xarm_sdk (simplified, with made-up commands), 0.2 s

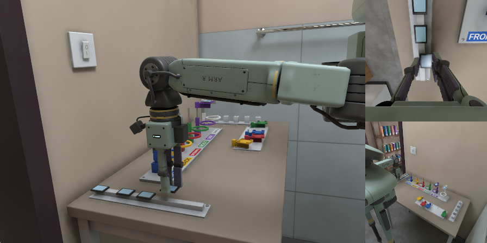R 595 339 53, 0 0 -100, 5 -100 0, 28. Base. Camera 313 834 324, 42 -88 -22, -90 -42 -5
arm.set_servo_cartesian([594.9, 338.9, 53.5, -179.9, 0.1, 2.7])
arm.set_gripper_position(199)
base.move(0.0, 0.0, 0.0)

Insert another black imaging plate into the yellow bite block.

arm.set_servo_cartesian([587.2, 298.8, 62.5, -179.9, 0.1, 1.7])
arm.set_gripper_position(177)
base.move(-0.1, -0.2, 0.0)
